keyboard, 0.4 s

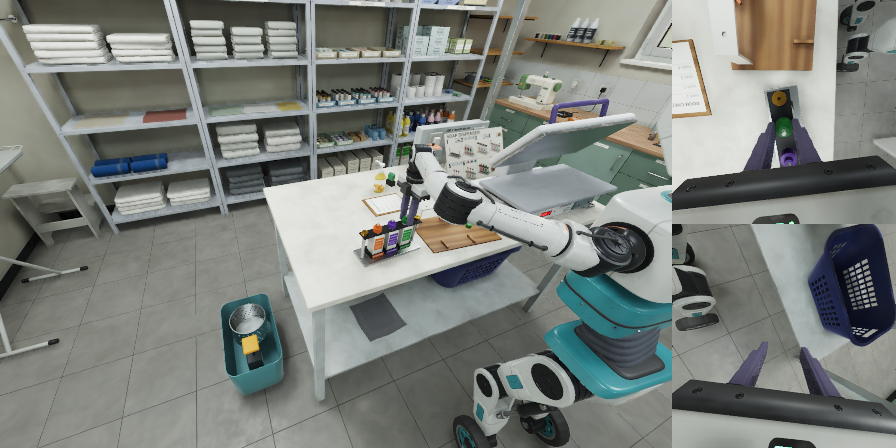R 1112 882 801, -16 93 33, 18 -31 94, 60. L 282 620 846, 0 100 0, 43 0 -90, 31. Base. Camera 1610, 2 61 79, 100 -3 0

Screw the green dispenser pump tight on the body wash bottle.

L> e46 x2
